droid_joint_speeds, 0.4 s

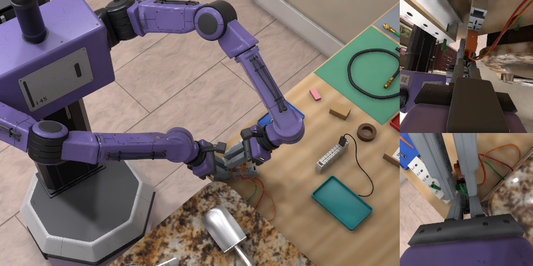R joints 97 -21 61 58 93 37 9, 508 285 37, 29 54 -79, 88 -47 0, 19. L joints 121 34 14 67 36 -105 80, 516 299 98, -34 -64 -69, 88 -47 1, 17. Torso joints 732. Camera 1248 -275 1701, -45 29 -84, 56 83 -1

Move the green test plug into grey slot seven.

[0.00, 0.00, 0.00, -0.01, 0.00, 0.00, -0.01, 1.00, -0.07, -0.01, 0.01, -0.03, -0.01, 0.03, -0.04, 0.91, 0.000]
